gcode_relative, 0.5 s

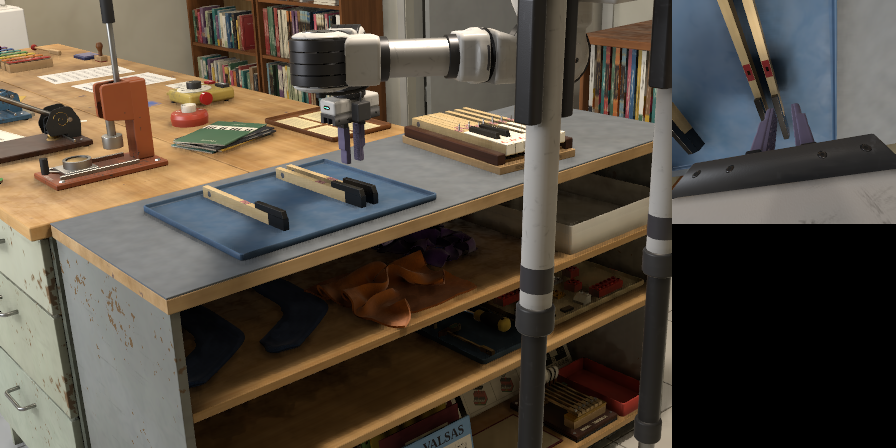R 669 67 83, 0 0 -100, 1 -100 0, 22. Camera -723 1135 573, 76 -56 -34, -61 -79 -5

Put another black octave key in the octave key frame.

G91 G1 X0.3 Y6.1 Z-13.5 A-0.2 B0.0 C0.5 S21.6
